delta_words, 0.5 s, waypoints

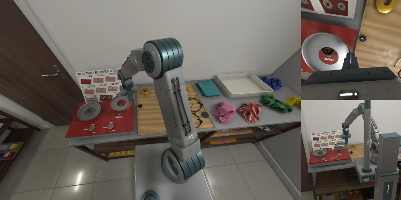R -149 585 488, 0 100 -1, 93 0 37, 3. Base. Camera 759, 0 78 63, 100 0 0

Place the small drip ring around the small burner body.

R left 30 down 40 near 2 ccw 3 close 3 B500500500
